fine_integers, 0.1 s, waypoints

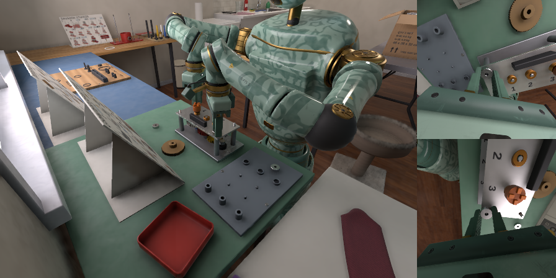R 445 -125 108, 0 -1 -100, 87 49 0, 23. L 491 80 109, 0 0 -100, -39 -92 0, 25. Base. Camera 791 509 461, -43 -68 -59, -84 54 -1
44476,-12459,10771,15810,27094,-86,2342,49141,7978,10938,-30787,6218,-36,2488,0,0,0

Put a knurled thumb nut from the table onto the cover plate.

44596,-12509,10705,24441,19595,151,1834,49319,8058,10961,-26413,16899,-131,1797,-9,-24,1
